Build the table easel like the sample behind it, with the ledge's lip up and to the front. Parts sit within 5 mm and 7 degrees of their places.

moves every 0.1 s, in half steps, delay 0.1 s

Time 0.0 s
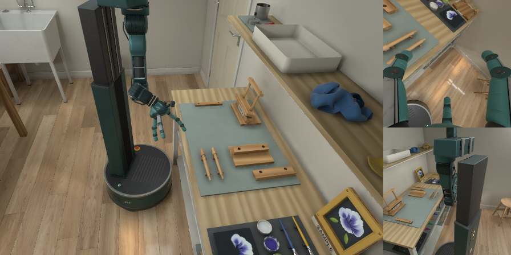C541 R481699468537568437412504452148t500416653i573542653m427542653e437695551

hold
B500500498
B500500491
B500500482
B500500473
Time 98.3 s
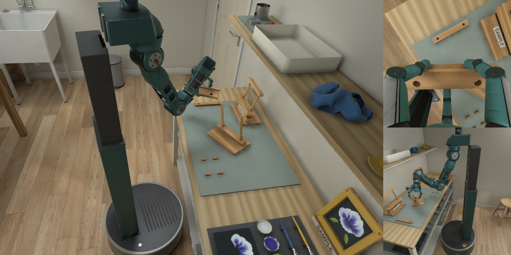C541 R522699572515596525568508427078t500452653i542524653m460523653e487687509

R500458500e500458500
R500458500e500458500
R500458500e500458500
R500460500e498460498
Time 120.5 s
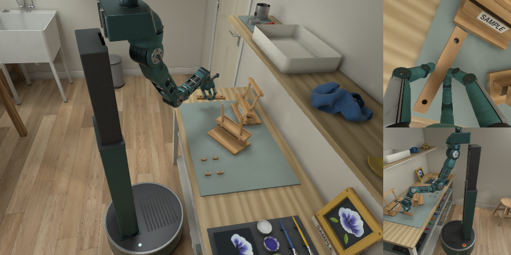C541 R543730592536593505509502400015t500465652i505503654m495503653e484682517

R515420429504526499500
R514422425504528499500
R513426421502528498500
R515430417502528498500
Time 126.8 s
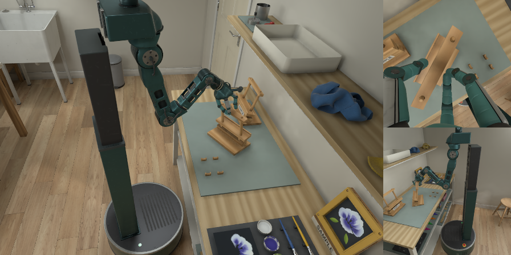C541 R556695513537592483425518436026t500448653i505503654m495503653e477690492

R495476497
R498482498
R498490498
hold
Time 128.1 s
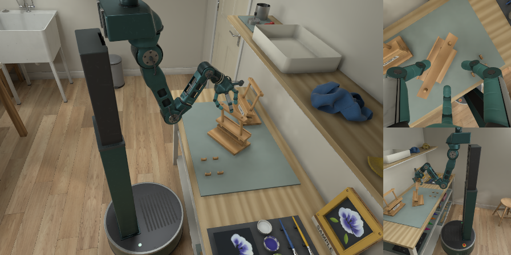C541 R556687512537592483425518436078t500451652i540523653m460523653e483688494

hold
hold
Rm499500500
hold
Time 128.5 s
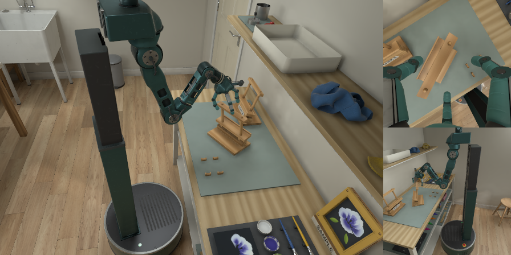C541 R556687512537592483425518436110t500437653i555532652m445532652e483688494

hold
R500496486500504500500
R500492468500510500500
R499488452500514500500
R502484439500518500500
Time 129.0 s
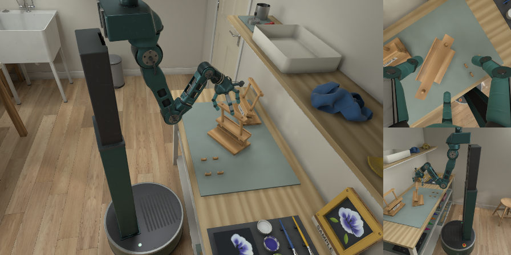C541 R556686509536592482423518439110t500437653i555532652m445532652e483688493

R504480423500522500500
R502478413500526500500
R502478409498528500500
R502478409498528500500
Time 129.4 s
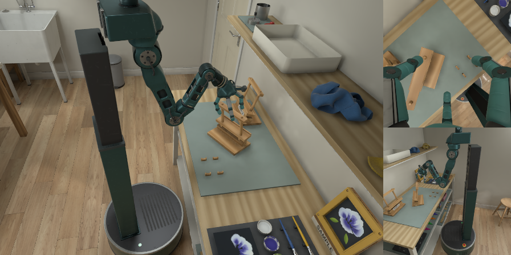C541 R556682492533592477414519452110t500437653i555532652m445532652e487688490

R504476409498526500500
R502478411500526500500
R502482423500524500500
R501484437498520500500
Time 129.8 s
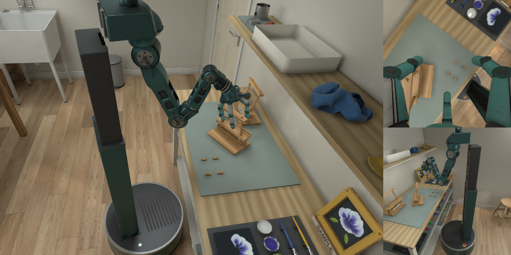C541 R556677472527592471406518470110t500437653i555532652m445532652e493686484

R502488453498514500500
R502490467498510500500
R500494482
R499500494500502500500
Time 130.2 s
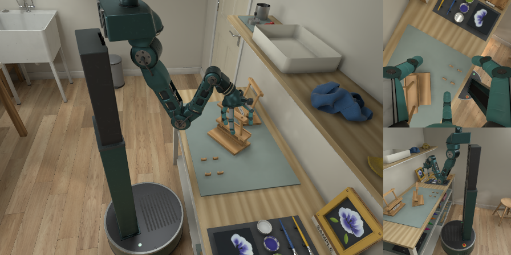C541 R556674461523592467403518481110t500437653i555532652m445532652e497684480

hold
R500500502
hold
hold
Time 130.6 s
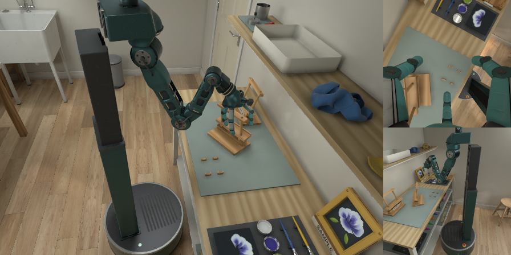C541 R556674460523592467403518482110t500437653i555532652m445532652e497684480

hold
hold
hold
hold
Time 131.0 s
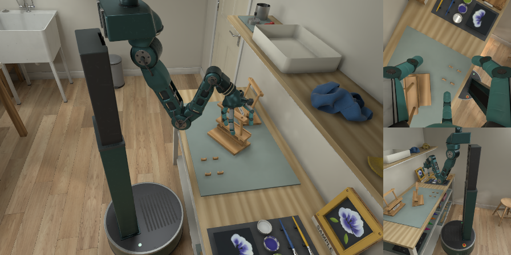C541 R556674460523592467403518482110t500437653i555532652m445532652e497684480

hold
hold
hold
hold
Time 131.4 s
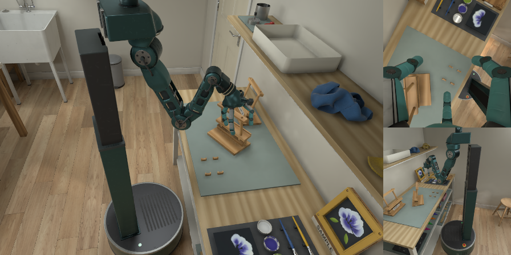C541 R556674460523592467403518482110t500437653i555532652m445532652e497684480

done
